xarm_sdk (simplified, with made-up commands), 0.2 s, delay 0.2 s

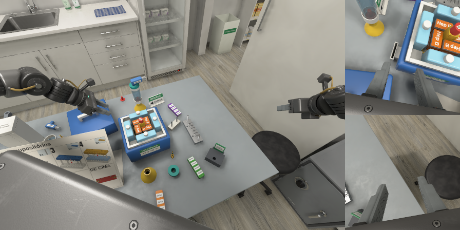R 647 -280 304, 54 21 -81, 35 -94 0, 50. L 467 472 209, 41 -40 -82, -70 -72 0, 40. Base. Head 19 52. Camera 121 24 771, 58 20 -79, 32 -95 0
right.set_servo_cartesian([646.8, -279.7, 303.6, -179.8, -35.5, 20.3])
right.set_gripper_position(390)
left.set_servo_cartesian([466.7, 471.7, 209.1, 180.0, -34.8, -44.3])
left.set_gripper_position(312)
base.move(0.0, 0.0, 0.0)
head.move(18.9, 52.0)

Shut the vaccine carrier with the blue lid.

right.set_servo_cartesian([646.8, -279.4, 303.6, -179.8, -35.5, 20.3])
left.set_servo_cartesian([458.3, 567.1, 187.2, 179.9, -36.9, -41.6])
